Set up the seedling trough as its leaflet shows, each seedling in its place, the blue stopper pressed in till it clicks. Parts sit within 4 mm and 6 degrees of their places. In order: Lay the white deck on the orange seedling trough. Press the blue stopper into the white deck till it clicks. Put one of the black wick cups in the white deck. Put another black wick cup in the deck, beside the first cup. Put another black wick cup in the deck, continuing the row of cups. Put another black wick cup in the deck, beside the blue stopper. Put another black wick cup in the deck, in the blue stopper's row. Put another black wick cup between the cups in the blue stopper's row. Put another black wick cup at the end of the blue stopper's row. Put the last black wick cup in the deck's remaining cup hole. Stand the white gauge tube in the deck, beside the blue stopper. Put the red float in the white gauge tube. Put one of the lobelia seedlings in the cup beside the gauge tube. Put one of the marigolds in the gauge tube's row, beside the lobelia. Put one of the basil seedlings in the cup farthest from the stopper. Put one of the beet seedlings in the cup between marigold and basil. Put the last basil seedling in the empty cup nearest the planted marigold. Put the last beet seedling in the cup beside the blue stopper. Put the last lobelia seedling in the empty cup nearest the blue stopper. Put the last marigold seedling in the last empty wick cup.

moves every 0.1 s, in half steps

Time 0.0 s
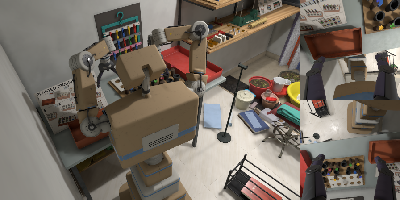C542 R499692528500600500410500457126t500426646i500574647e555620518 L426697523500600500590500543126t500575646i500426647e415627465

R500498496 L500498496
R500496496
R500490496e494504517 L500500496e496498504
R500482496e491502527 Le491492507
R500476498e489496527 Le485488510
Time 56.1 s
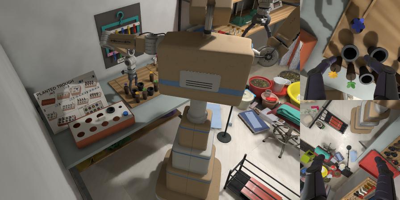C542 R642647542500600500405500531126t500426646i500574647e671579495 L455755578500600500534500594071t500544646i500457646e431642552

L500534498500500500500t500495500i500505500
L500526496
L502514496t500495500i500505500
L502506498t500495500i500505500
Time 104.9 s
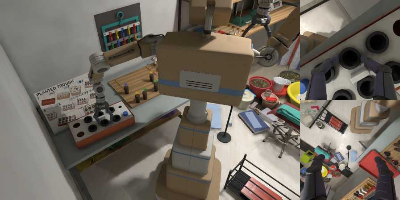C542 R642647541500600500405500531126t500426646i500574647e671579495 L411758496502595469400500496051t500534646i500466646e427645494

Lt500503500i500497500
Lt500505500i500494500
Lt500508500i500492500
Lt500508500i500491500
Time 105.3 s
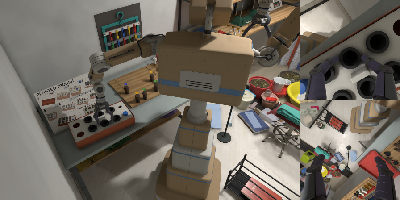C542 R642647542500600500405500531126t500426646i500574647e671579495 L411758496501595469400500496059t500538646i500463646e427646495

Lt500507500i500491501
L502496498t500505500i500492501
L502486498
L502468500500502502500t500498500
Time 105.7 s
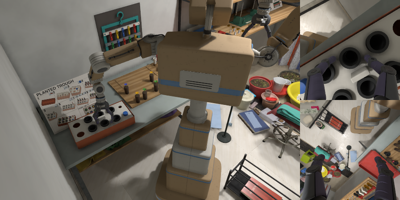C542 R642647542500600500405500531126t500426646i500574647e671579495 L411758496502595469400500496074t500545646i500455647e427645494

L505444509500504500500i500503500
L509434525500510500500t500498500i500503500
L516454557498522500500i500501500
L525474582496534500500t500501500i500501500e484496552
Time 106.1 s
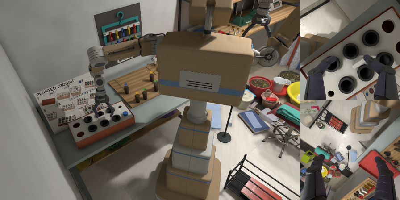C542 R642647541500600500405500531126t500426646i500574647e671579495 L412746502498595469400499505071t500543646i500456647e425636496

L529490595496538498500
L531496593496538500500
L534498591496538500500
L536496590496538500500
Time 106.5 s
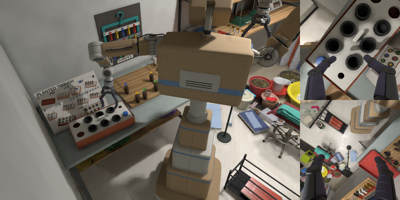C542 R642647542500600500405500531126t500426646i500574647e670579495 L418745523489594467406500533072t500544646i500456647e422638512

L538496590496538502500e501498613
L542496588496540502500e509496618
L548498583496538500500e518506605
L550498585498538500500
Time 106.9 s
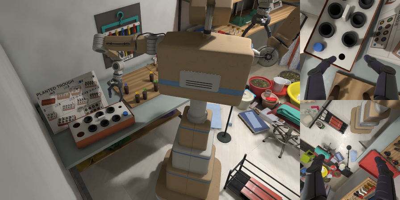C542 R642647542500600500405500531126t500426646i500574647e671579495 L425745540479593469417500556072t500544646i500456647e424638536

L551498581498538502500
L555498580498538502500
L557496580498538502500
L559496578498538504500
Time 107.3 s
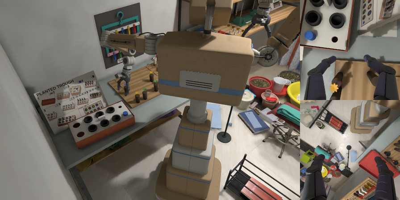C542 R642647542500600500405500531126t500426646i500574647e671579495 L436745558471592475435500576072t500544646i500456647e432642554

L561498574498538504500
L565498573498540504500
L568496569498540504500e571510574
L572496566500538504500e581498575
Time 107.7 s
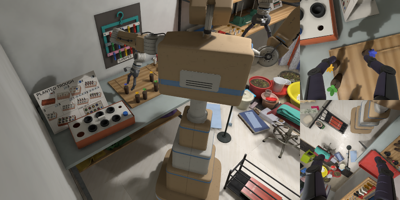C542 R642647542500600500405500531126t500426646i500574647e671579495 L451745576461591484463501593072t500544646i500456647e445646570

L574496564500538504500e584498567
L575496562500540504500e587500559
L577498558500538504500e590496552
L581496555500538504500e594494546
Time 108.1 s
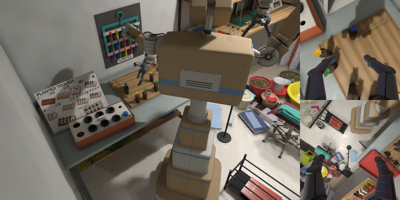C542 R642647542500600500405500531126t500426646i500574647e671579495 L464745589456590494487500599072t500544646i500456647e463645583

L581496553500538504500e588500534
L584496549500540504500e588504526
L586498545500538504500e583508519
L585498541502538502500e580508513
